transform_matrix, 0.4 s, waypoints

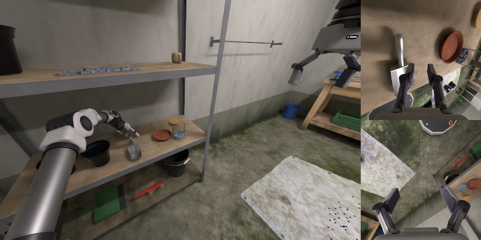R 563 -247 532, 0 0 -100, 0 100 0, 96. L 711 511 90, 36 -35 -86, 58 -64 50, 32. Camera 143 25 617, 83 23 -50, 26 -97 0
right matrix: -1.000 0.000 -0.002 0.563 0.000 1.000 -0.001 -0.247 0.002 -0.001 -1.000 0.532; gripper: 0.096
left matrix: 0.727 0.581 0.364 0.711 0.685 -0.641 -0.346 0.511 0.032 0.501 -0.865 0.090; gripper: 0.032

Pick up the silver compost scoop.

right matrix: -1.000 0.000 -0.001 0.563 0.000 1.000 0.000 -0.247 0.001 0.000 -1.000 0.531
left matrix: 0.700 0.584 0.411 0.694 0.711 -0.619 -0.333 0.559 0.060 0.525 -0.849 0.092
